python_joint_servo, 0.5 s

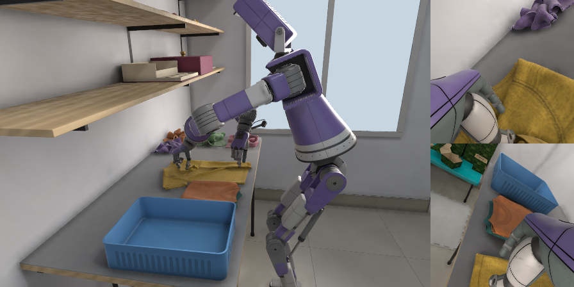R joints 70 31 -94 135 27 -66 32, 238 63 91, 0 0 -100, 29 96 0, 20, tips 15 22 124, 15 71 125, 6 43 74, -10 40 66. L joints 91 23 -104 87 30 -51 75, 536 1 28, 0 0 -100, -95 30 0, 17, tips 15 -24 124, 15 -70 126, 6 -43 74, -10 -40 66. Torso joints 454. Base. Camera 112 1211 569, 20 -93 -32, -98 -20 -3
right.servo_j([1.229, 0.533, -1.633, 2.361, 0.468, -1.159, 0.566])
right.gripper.move(0.020)
right.move_thumb(0.015, 0.022, 0.124)
right.move_index(0.015, 0.071, 0.125)
right.move_middle(0.006, 0.043, 0.074)
right.move_ring(-0.010, 0.040, 0.066)
left.servo_j([1.593, 0.394, -1.816, 1.525, 0.528, -0.890, 1.306])
left.gripper.move(0.017)
left.move_thumb(0.015, -0.024, 0.124)
left.move_index(0.015, -0.070, 0.126)
left.move_middle(0.006, -0.043, 0.074)
left.move_ring(-0.010, -0.040, 0.066)
torso.move(0.454)
base.move(0.000, 0.000, 0.000)

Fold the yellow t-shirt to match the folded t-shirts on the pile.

right.servo_j([1.257, 0.516, -1.669, 2.316, 0.503, -1.096, 0.509])
left.servo_j([1.671, 0.544, -1.857, 1.605, 0.618, -0.753, 1.143])
left.gripper.move(0.018)
left.move_thumb(0.015, -0.023, 0.124)
torso.move(0.453)
